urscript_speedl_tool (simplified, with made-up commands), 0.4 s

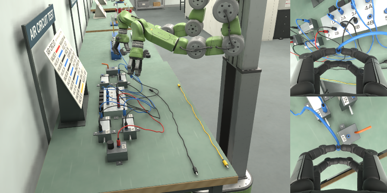R -189 581 1846, -15 98 -13, -95 -11 30, 7, tips 18 -12 130, 18 12 130, -18 5 130, -18 -5 129. L -79 543 1358, -16 92 -36, 15 38 91, 7, tips 19 11 130, 18 -13 130, -18 -5 131, -18 4 131. Base. Camera 709, -2 44 90, 100 4 0

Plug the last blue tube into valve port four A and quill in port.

right: speedl(in_tool([0.198, 0.068, 0.069, 0.04, 0.49, 0.24]), a=5)
right: rq_move(255)
right: set_thumb([0.000, 0.000, 0.000])
right: set_index([0.000, 0.000, 0.000])
right: set_middle([0.000, 0.000, 0.000])
right: set_ring([0.000, 0.000, 0.000])
left: speedl(in_tool([0.220, 0.072, 0.020, -0.14, 0.40, -0.83]), a=5)
left: rq_move(255)
left: set_thumb([-0.001, -0.008, -0.008])
left: set_index([0.001, 0.011, -0.011])
left: set_middle([0.000, 0.009, -0.012])
left: set_ring([0.000, -0.009, -0.012])
set_base([0.000, 0.000, 0.000])
